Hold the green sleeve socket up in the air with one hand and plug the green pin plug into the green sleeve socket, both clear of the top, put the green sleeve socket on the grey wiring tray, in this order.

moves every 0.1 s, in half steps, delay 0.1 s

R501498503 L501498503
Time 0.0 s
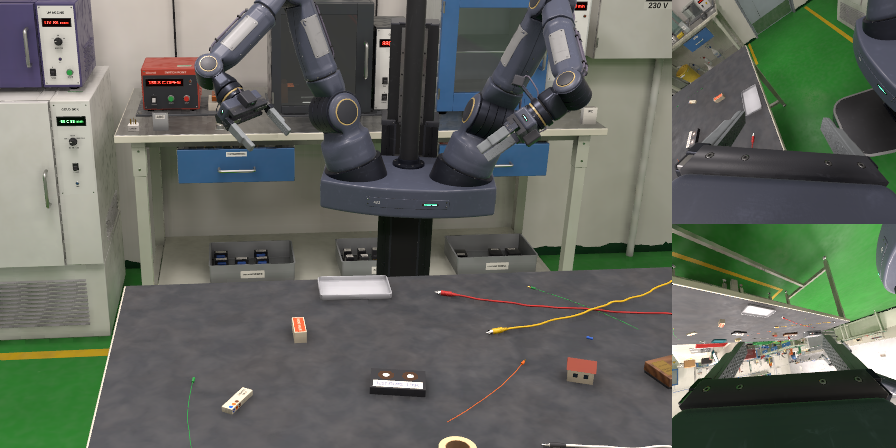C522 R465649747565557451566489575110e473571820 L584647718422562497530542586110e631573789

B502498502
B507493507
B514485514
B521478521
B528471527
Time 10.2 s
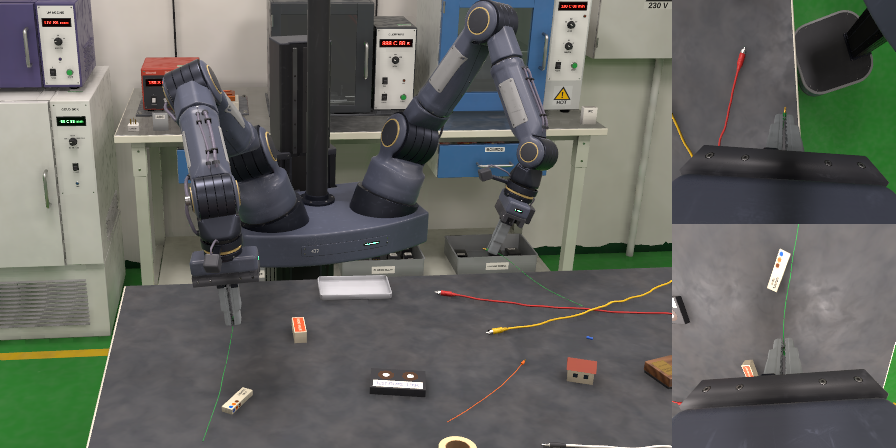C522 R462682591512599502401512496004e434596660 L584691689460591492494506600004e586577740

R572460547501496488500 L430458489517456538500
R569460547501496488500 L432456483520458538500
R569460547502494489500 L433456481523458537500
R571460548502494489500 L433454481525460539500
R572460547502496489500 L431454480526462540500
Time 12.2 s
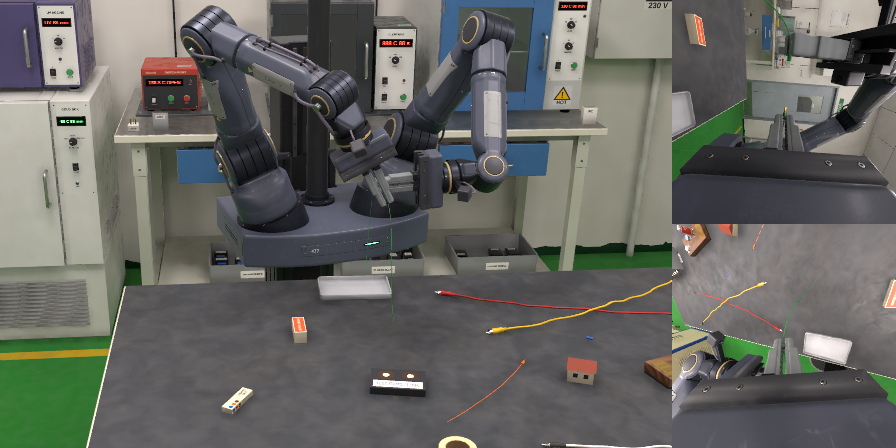C522 R527646641545589509412545484004e440577683 L522645660402505481495400499004e582583722

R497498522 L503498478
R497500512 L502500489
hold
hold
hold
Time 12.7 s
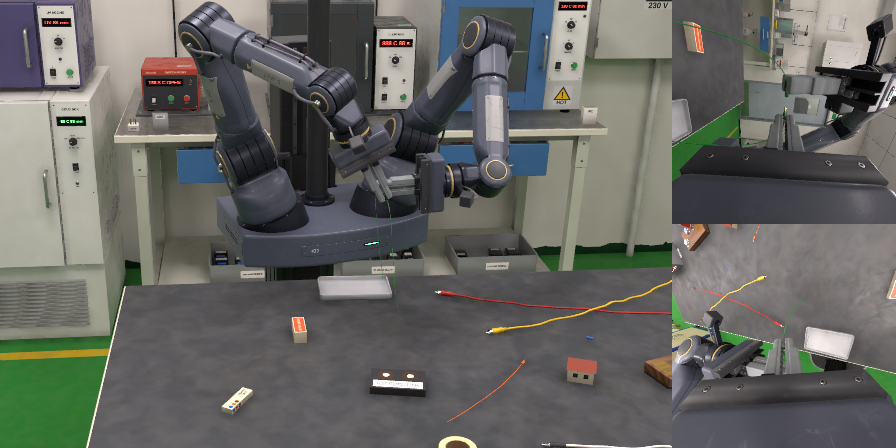C522 R526646644545589509412546484004e439576685 L522645657402505481496400499004e582584720

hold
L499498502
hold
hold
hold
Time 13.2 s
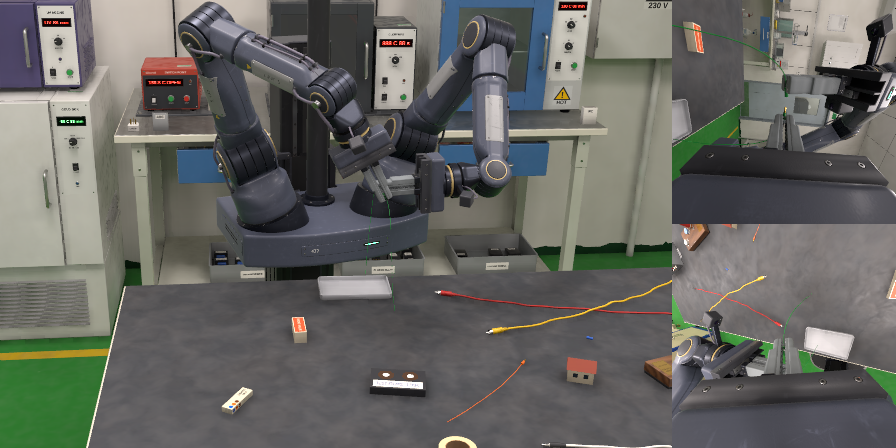C522 R526646644545589509412545484004e439576685 L522645657402505481495400499004e582584720

hold
hold
hold
hold
hold
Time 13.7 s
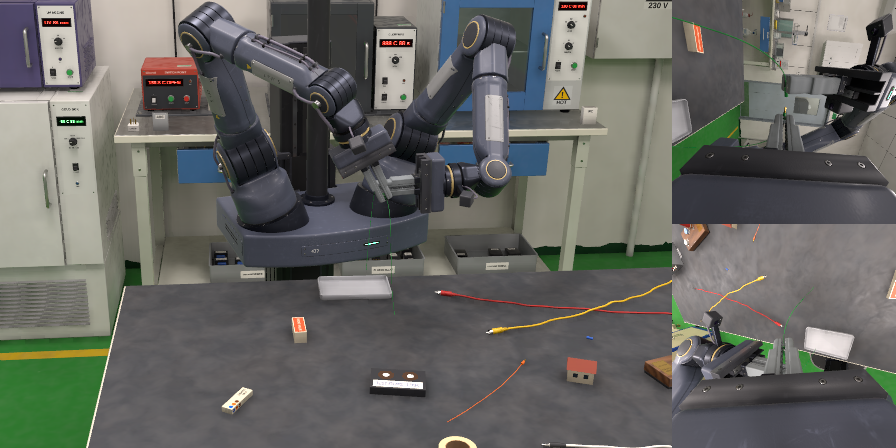C522 R526646644545589509412545484004e439576685 L522645657402505481495400499004e582584720

hold
hold
hold
hold
hold
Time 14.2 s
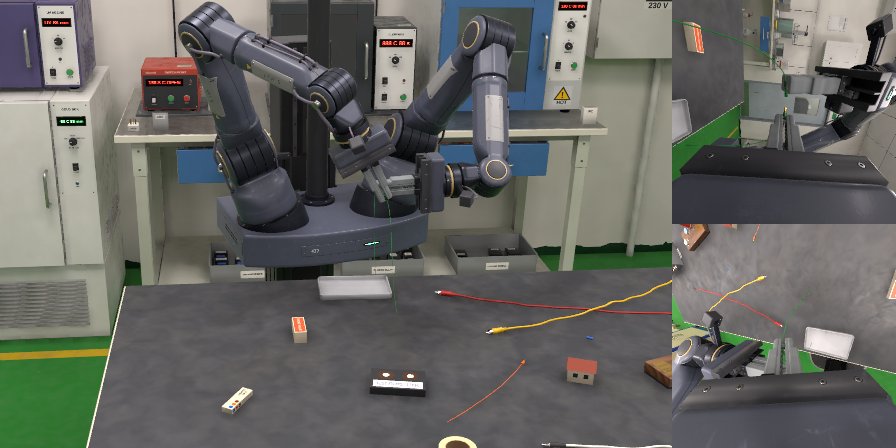C522 R526646644545589509412545484004e439576685 L522645657402505481495400499004e582584720

hold
hold
hold
hold
hold
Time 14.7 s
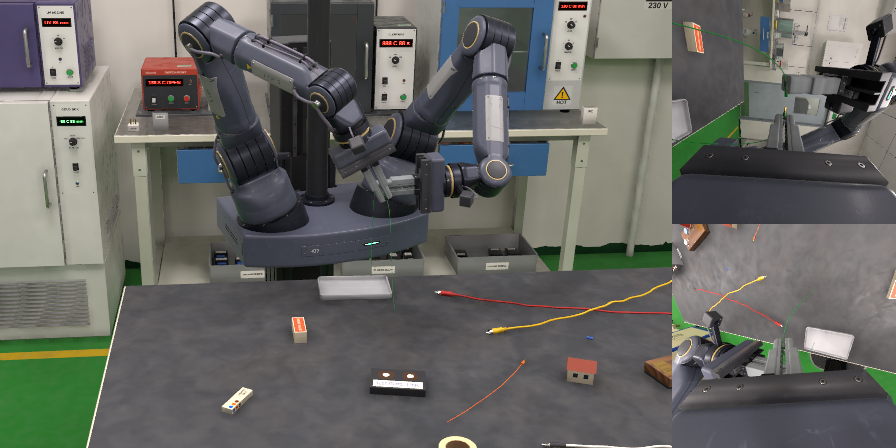C522 R526646644545589509412545484004e439576685 L522645657402505481495400499004e582584720

hold
hold
hold
hold
hold
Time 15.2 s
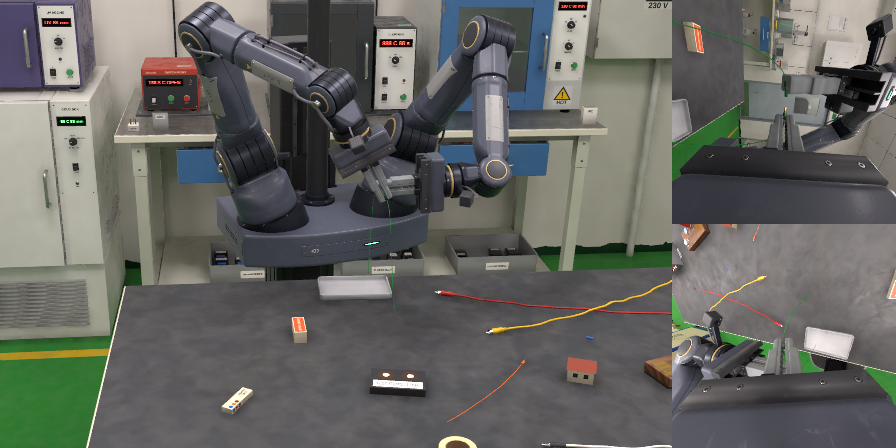C522 R526646644545589509412545484004e439576685 L522645657402505481495400499004e582584720

hold
hold
hold
hold
hold
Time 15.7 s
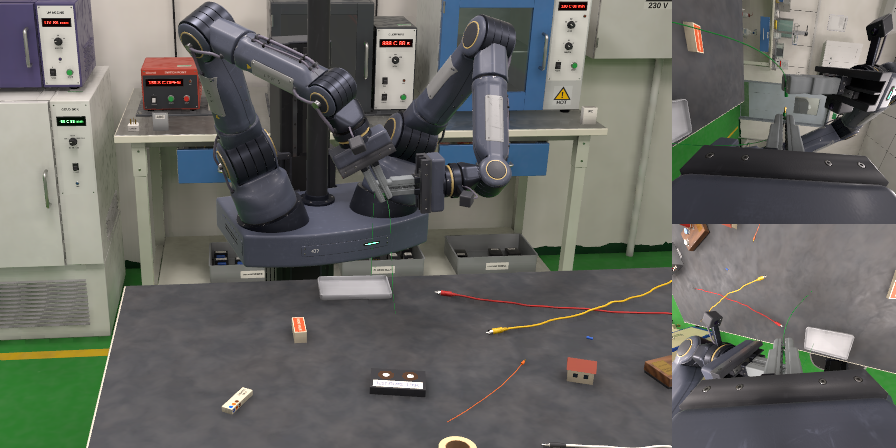C522 R526646644545589509412545484004e439576685 L522645657402505481495400499004e582584720

hold
hold
hold
hold
hold
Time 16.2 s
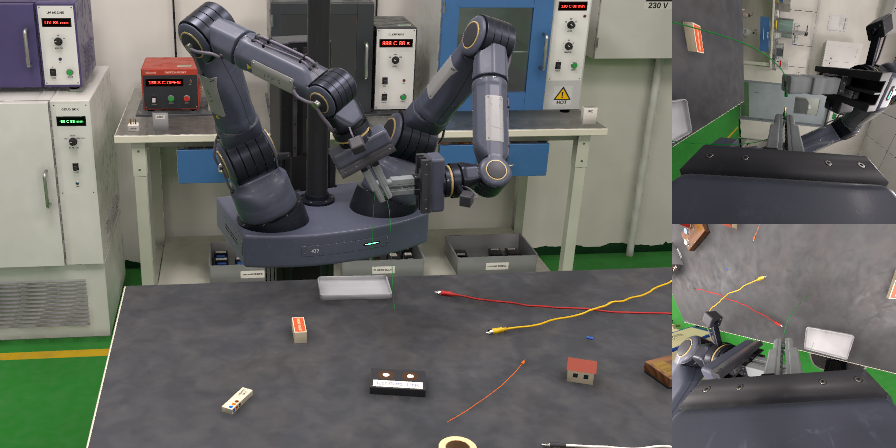C522 R526646644545589509412545484004e439576685 L522645657402505481495400499004e582584720

hold
hold
hold
hold
hold
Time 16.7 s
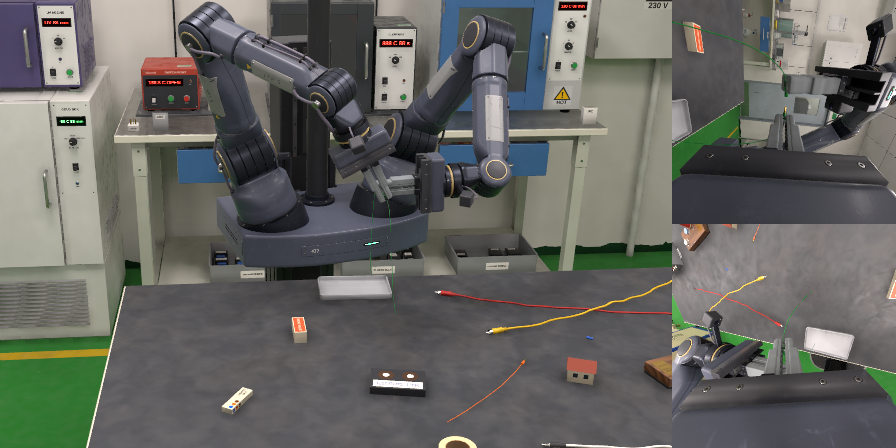C522 R526646644545589509412545484004e439576685 L522645657402505481495400499004e582584720

hold
hold
hold
hold
hold
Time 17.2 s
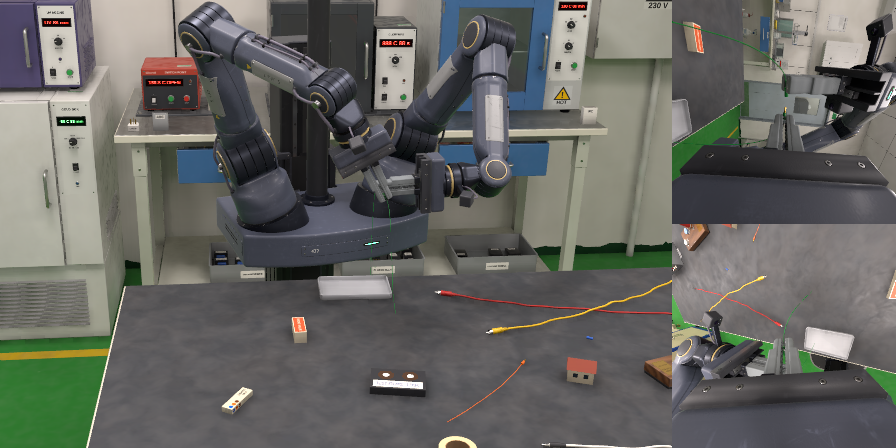C522 R526646644545589509412545484004e439576685 L522645657402505481495400499004e582584720

hold
hold
hold
L501498498503494499500
L501498496507488500500
R498498503 L500496493510482500500
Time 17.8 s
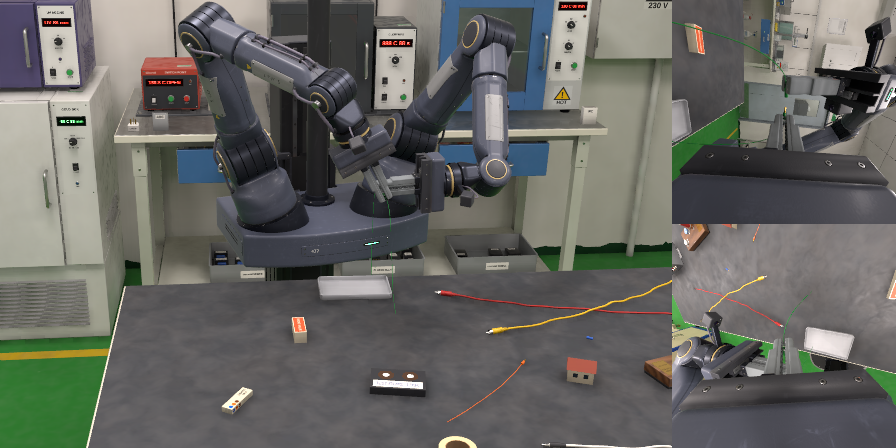C522 R526646644545589509412545484004e439576685 L522645656403505477496400496004e582583721

L501496491512480501500
L501496491510482500500
L502498494507486500500
L501498496504490501500
L499498497504494501500
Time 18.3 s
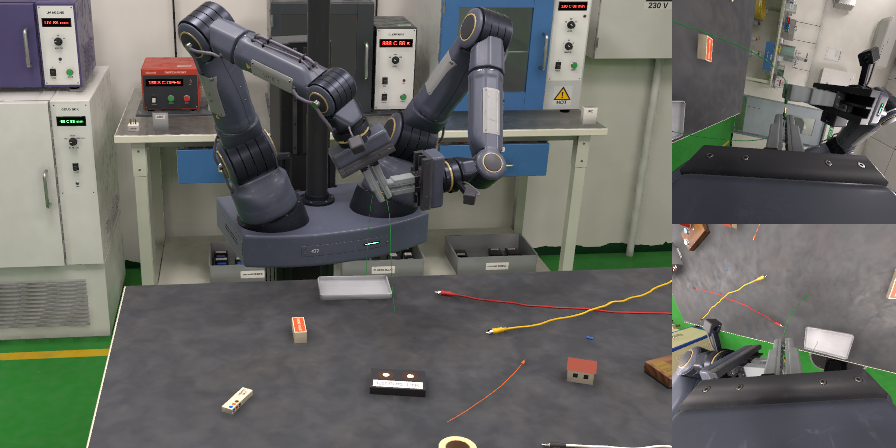C522 R526646644545589509412545484004e439576685 L523645654407507464497401488004e581581725

hold
L499498502500498500500
hold
hold
hold
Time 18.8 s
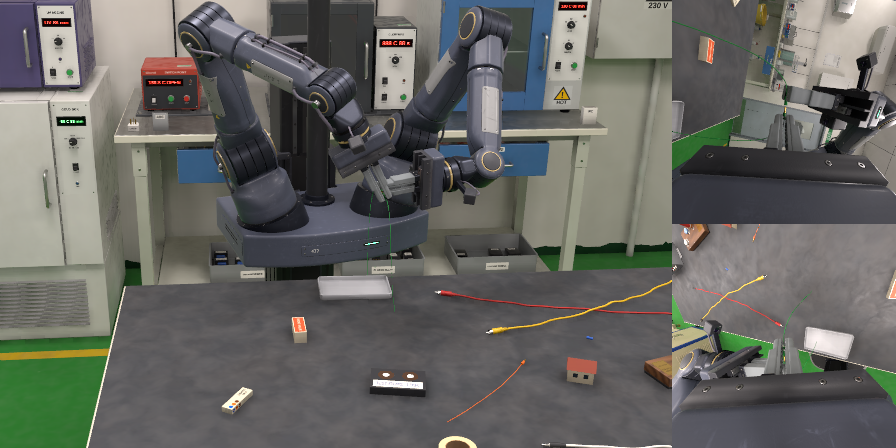C522 R526646644545589509412545484004e439576685 L523645654408507463497401487004e581580726

hold
L498498503500498500500
L496498502
L496498502500498500500
hold
hold
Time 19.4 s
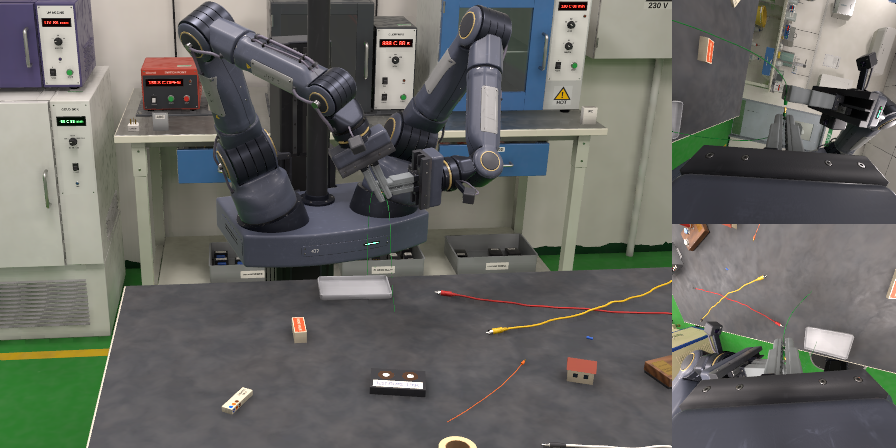C522 R526646644545589509412545484004e439576685 L522645654408507461498401486004e581580726

hold
hold
hold
L500498500
hold
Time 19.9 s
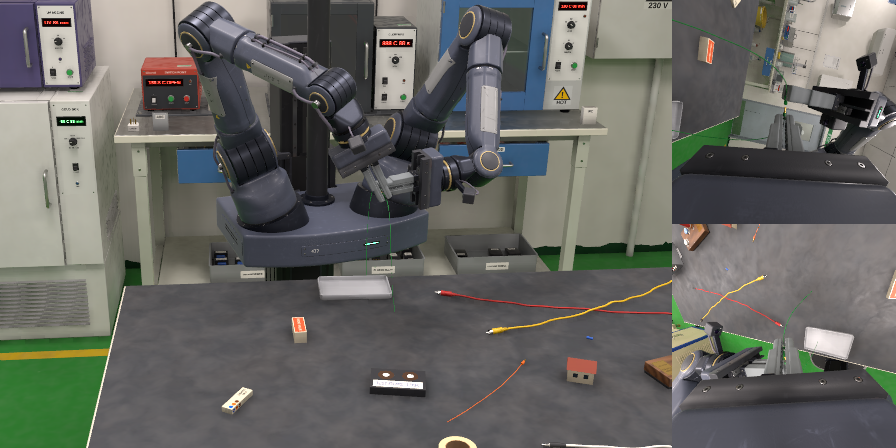C522 R526646644545589509412545484004e439576685 L522645654408507461498401486004e581580726

L499498502
hold
hold
hold
hold
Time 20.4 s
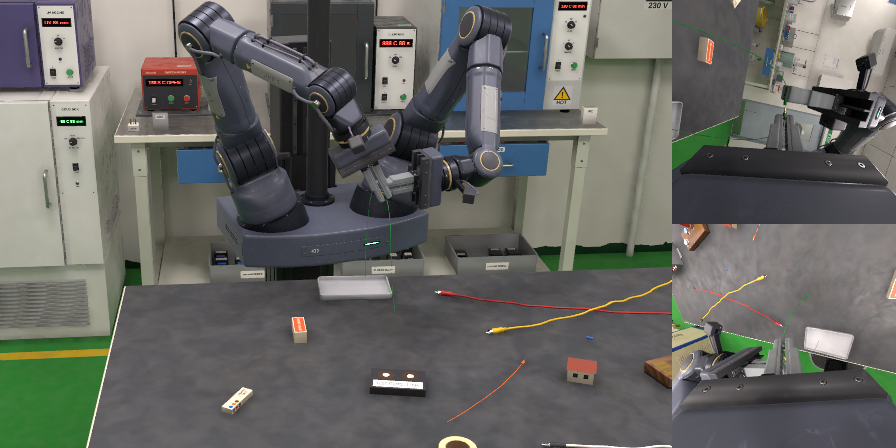C522 R526646644545589509412545484004e439576685 L522644653408507461498401486004e581580726

L500500500498498499500
L501500498
L501500498500498500500
L499500497
R499500502 L499500497
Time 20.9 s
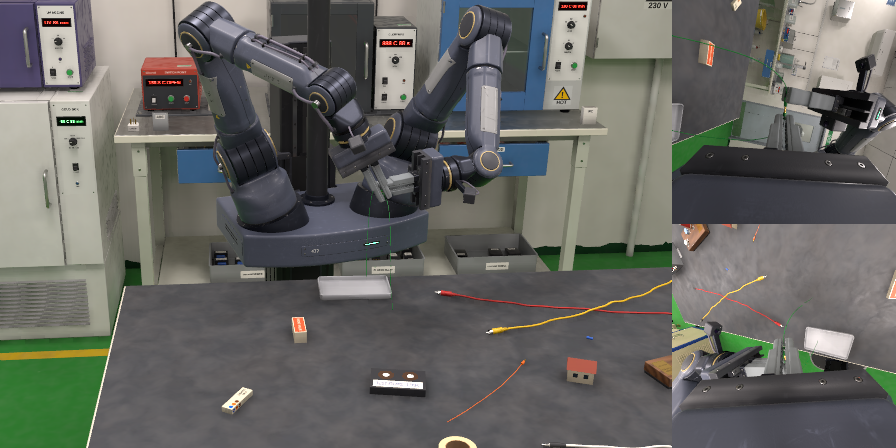C522 R526646644545589509412545484004e439576685 L523645653409507460498401487004e581580726

L499498497
L501498496
L502500494
L503500492
L503500492
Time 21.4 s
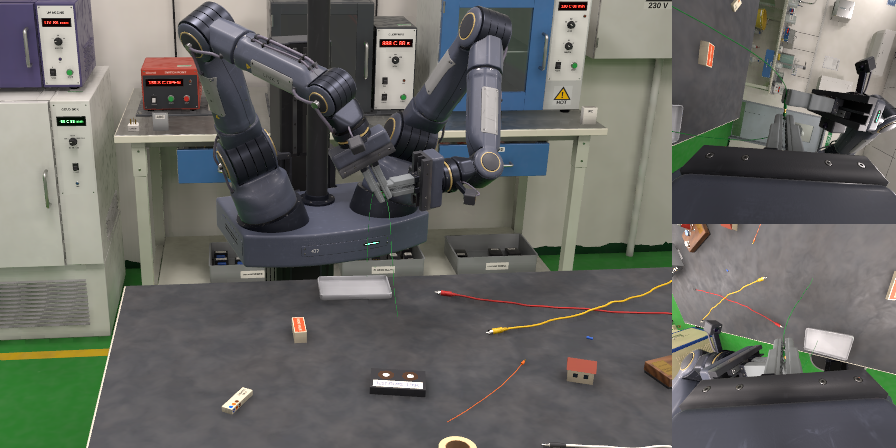C522 R526646643545589508412546484004e439576685 L523645652408507461498401487004e581581725

L504500491
L504500491
L504500491
L504500491
hold
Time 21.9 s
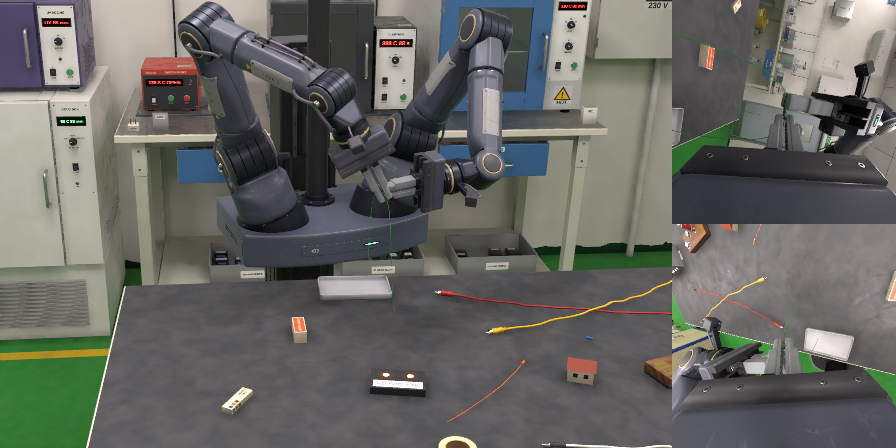C522 R526646643545589508413546484004e439576685 L523645650408507461498401487004e581581724

hold
hold
hold
hold
hold
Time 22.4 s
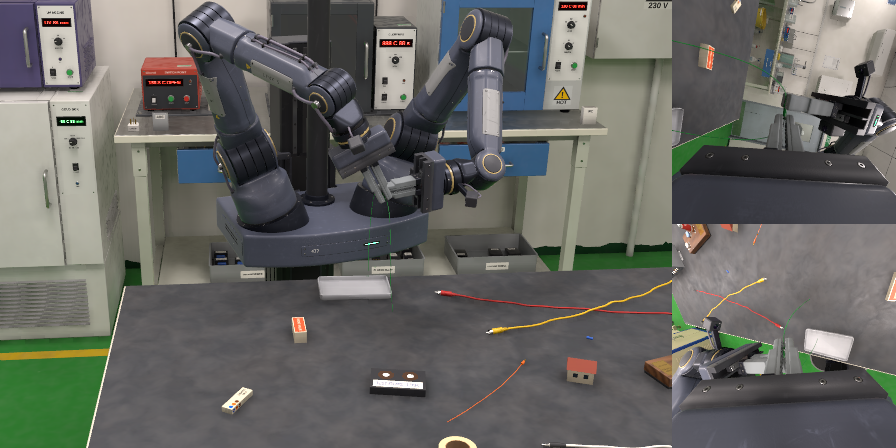C522 R526646643545589508413546484004e439576685 L523645650408507461498401487004e581581724

hold
hold
hold
hold
L503500495
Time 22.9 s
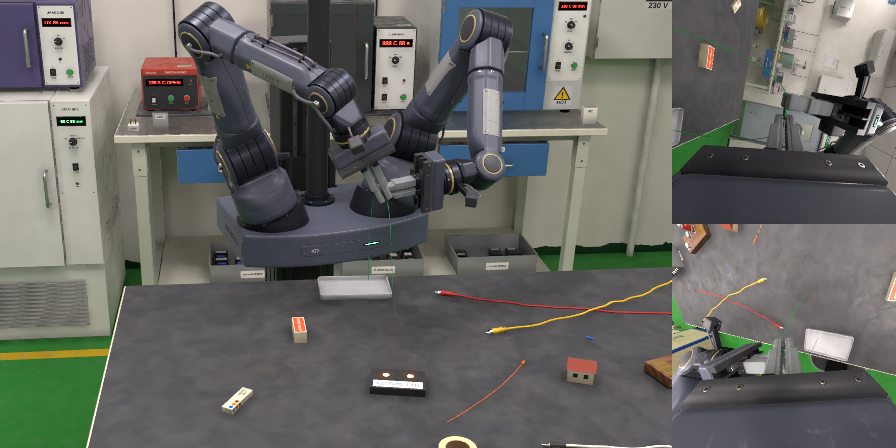C522 R526646643545589508413546484004e439576685 L523645650408507461498401487004e581581724

L503500492
hold
L503500492
L505500493
hold
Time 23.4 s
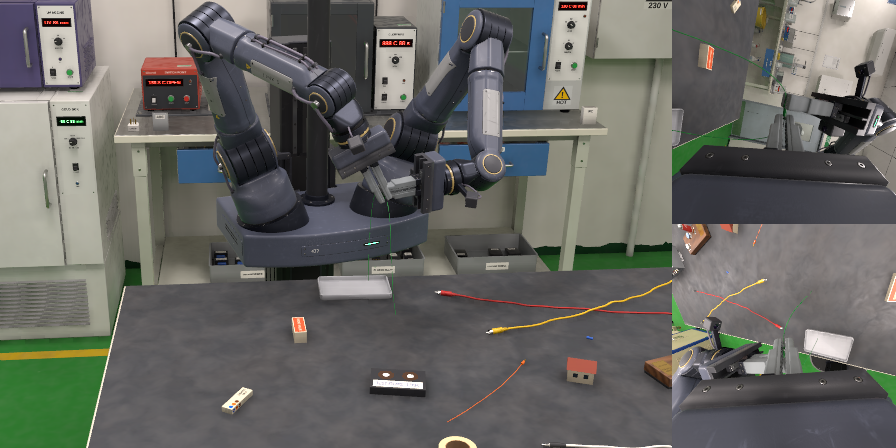C522 R526646643545589507412546484004e439576685 L523645650408507462498401487004e581581723

hold
hold
hold
hold
hold
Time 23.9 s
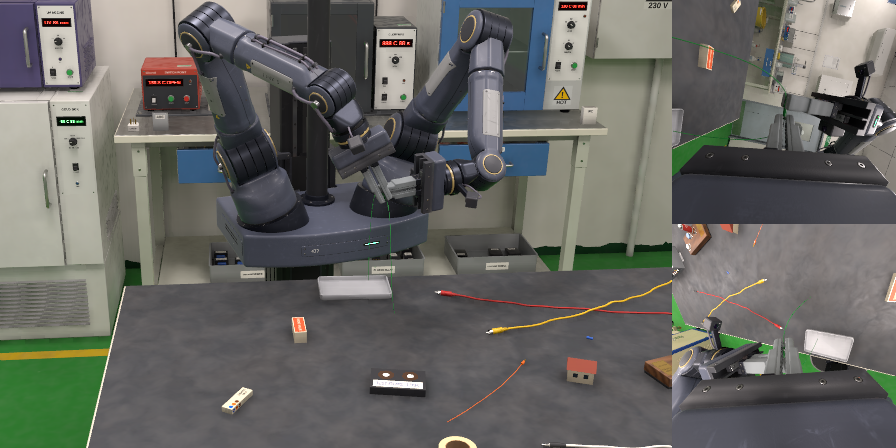C522 R526646643545589507413546484004e439576685 L523645650408507462498401487004e581581723

hold
hold
hold
hold
hold
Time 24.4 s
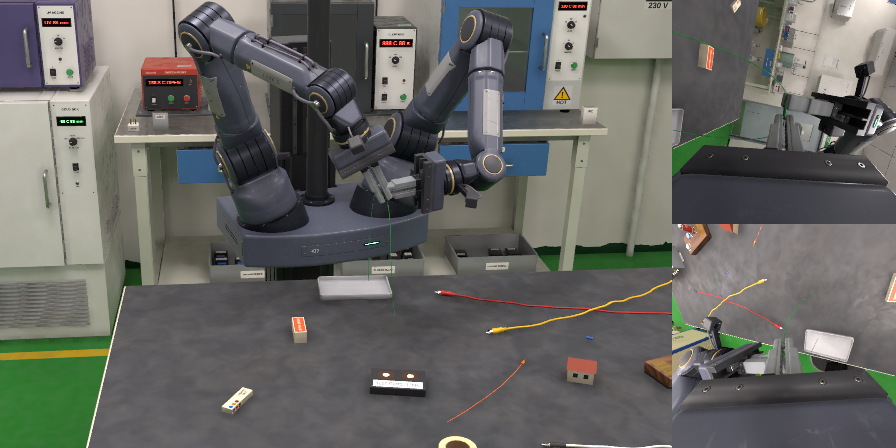C522 R526646643545589507413546484004e439576685 L523645650408507462498401487004e581581723

L504500491
hold
L505500489
hold
hold
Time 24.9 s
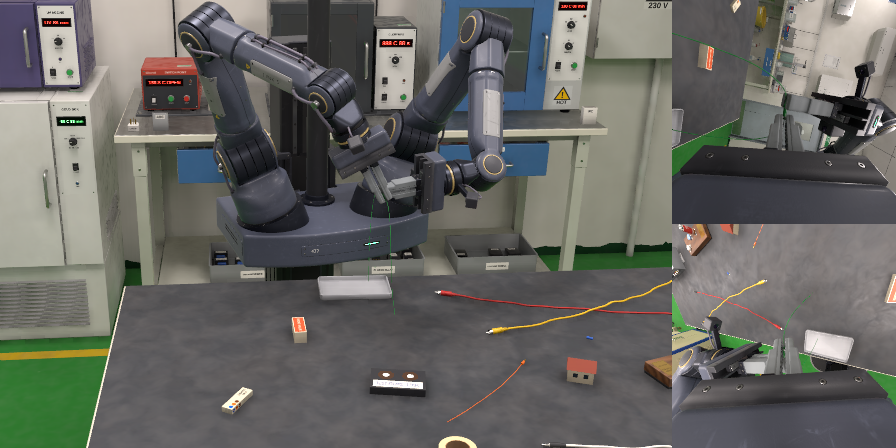C522 R526646642545589507412546484004e439576685 L523645649408507462498401487004e581582723

hold
L503500499
L500498510
L498496518
L494496523
L493496522
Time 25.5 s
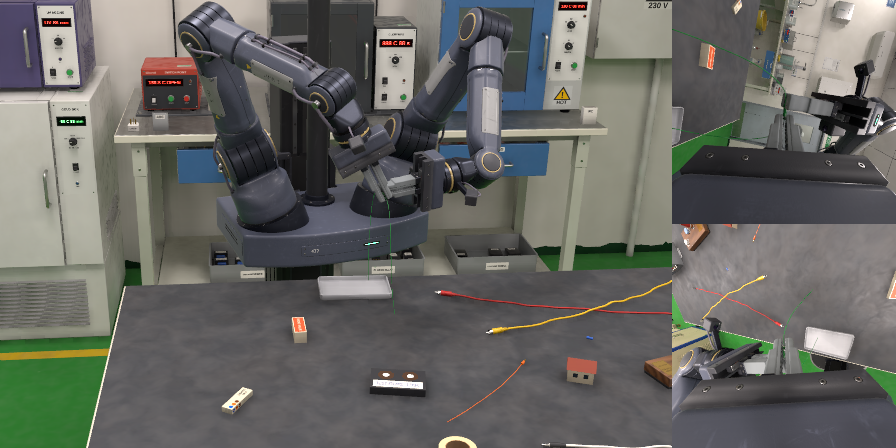C522 R526646645545589509413546483004e439576685 L523645652409508459498401487004e581580726

L494496520
R499500497498500499500
hold
R501498503
hold
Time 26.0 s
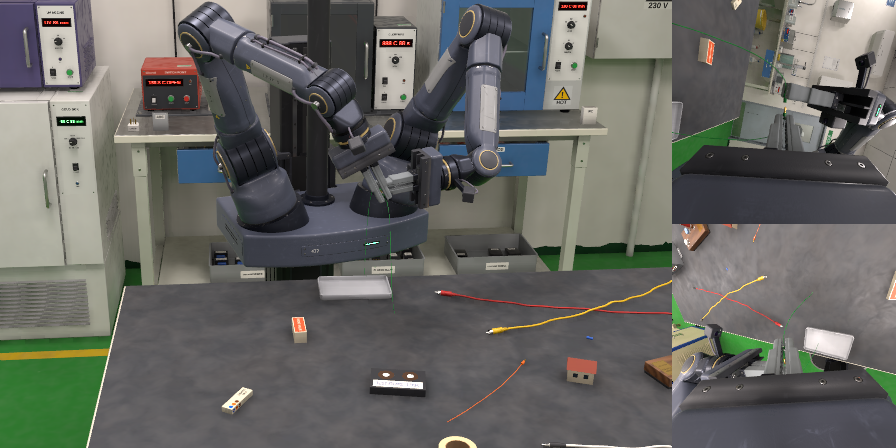C522 R526646644545589509413546483004e439576685 L522644654409508460498401487004e581580727

hold
hold
hold
hold
hold
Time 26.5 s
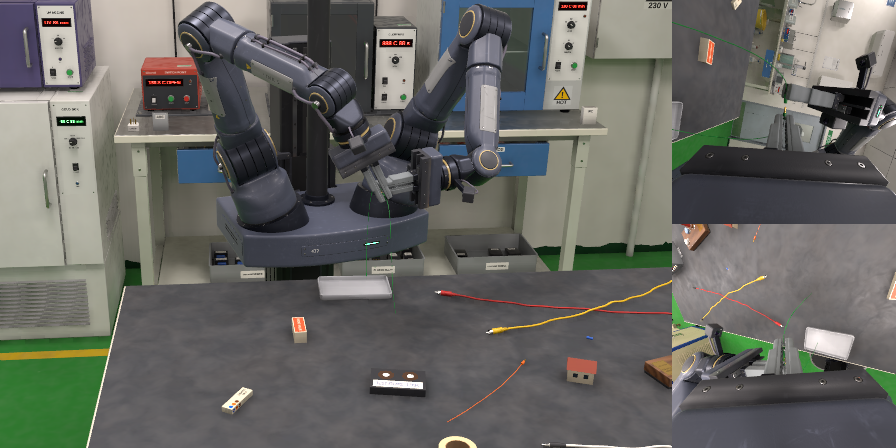C522 R526646644545589509413546483004e439576685 L522645654409508460498401487004e581580727

hold
hold
hold
hold
hold
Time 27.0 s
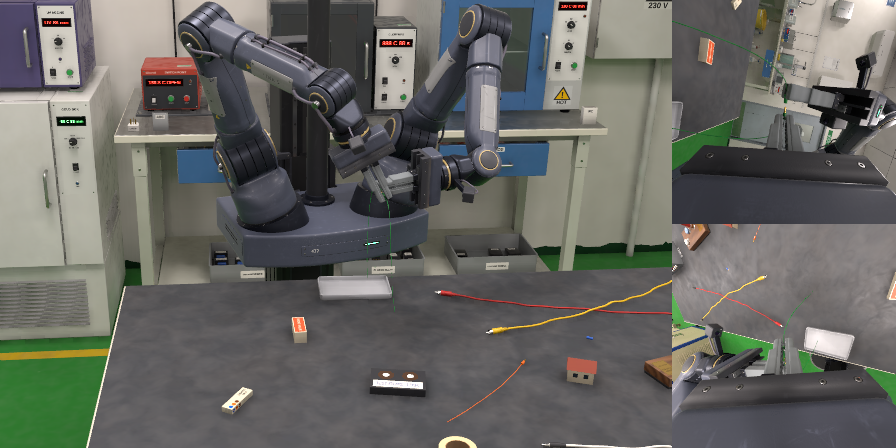C522 R526646644545589509413546483004e439576685 L522645654409508460498401487004e581580727

L498500499
L499500497500498500500
L501500496
hold
L501498498
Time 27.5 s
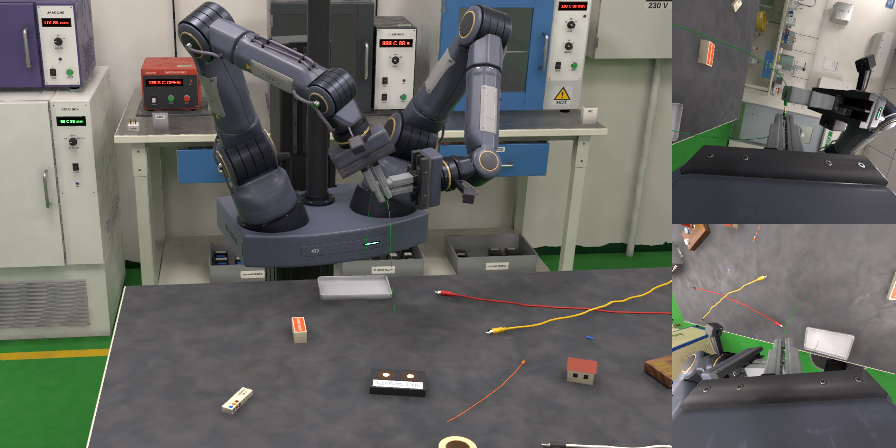C522 R526646644545589509413546483004e439576685 L522645653409508459498401487004e581580727

L501498498
hold
L499500497
L501500496
L502500494
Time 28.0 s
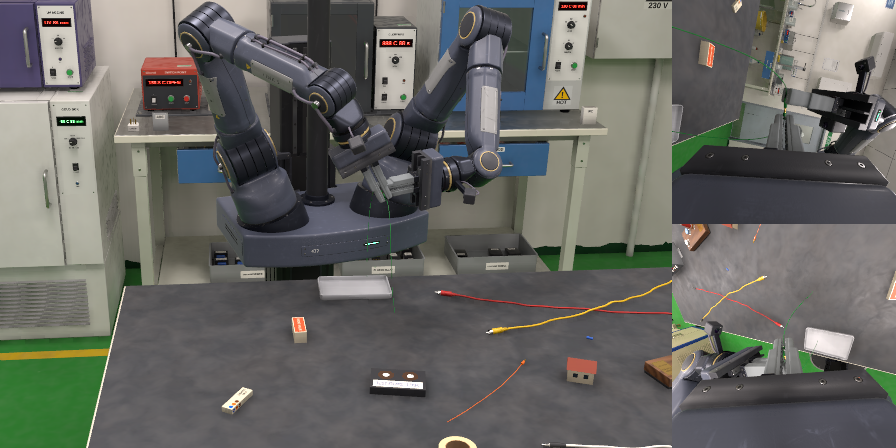C522 R526646644545589508413546483004e439576685 L523645652409507459498401487004e581580726

L503500492
L503500492
L502500489
L502500489
L504500491
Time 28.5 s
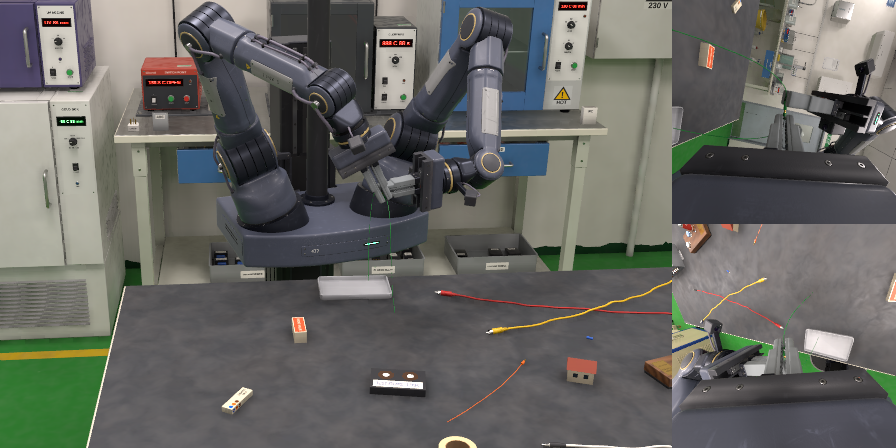C522 R526646643545589508413546483004e439576685 L523645650409507460498401487004e581581725

L503500492
hold
hold
hold
hold
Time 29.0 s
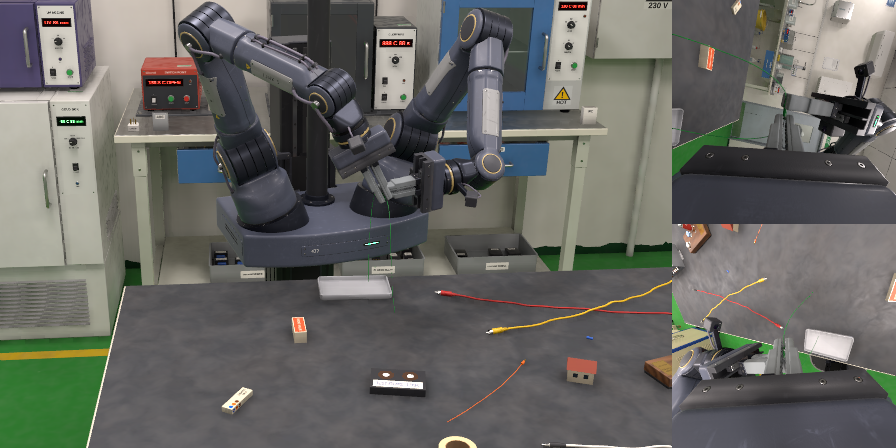C522 R526646643545589508413546483004e439576685 L523645650409507460498401487004e581581724

hold
hold
hold
hold
L501498498
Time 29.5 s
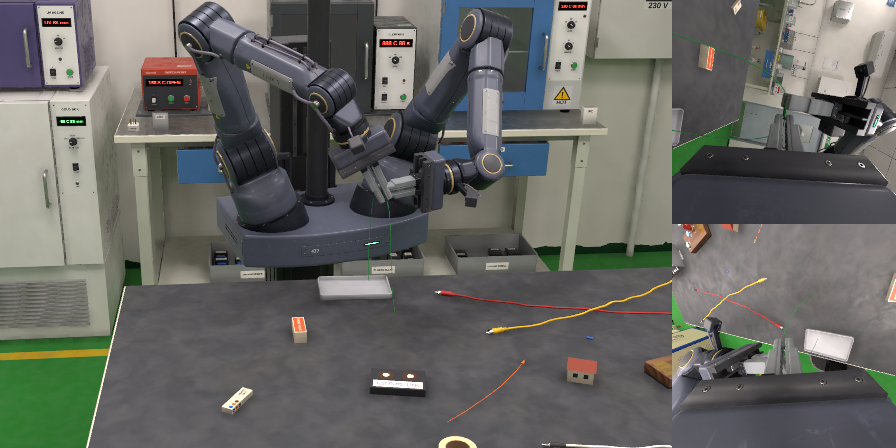C522 R526646643545589508413546483004e439576685 L523645650409507460498401487004e581581724

L501498503
L499498504
L498498506
hold
L498498506
